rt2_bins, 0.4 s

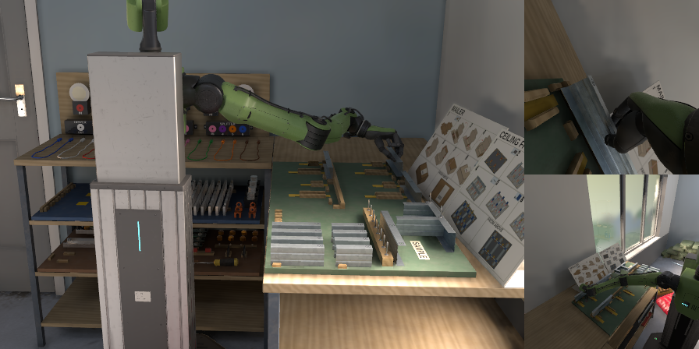R 342 -779 75, -42 -45 -79, 28 -89 36, 0, tips 14 40 123, 23 52 124, 5 50 125, -10 43 56. Base. Camera -1645 -451 579, 96 7 -28, 7 -100 0

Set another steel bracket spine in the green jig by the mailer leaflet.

0 128 125 117 132 127 128 255 128 128 128 128 128 128 128 128 128 128 128 128 128 128 128
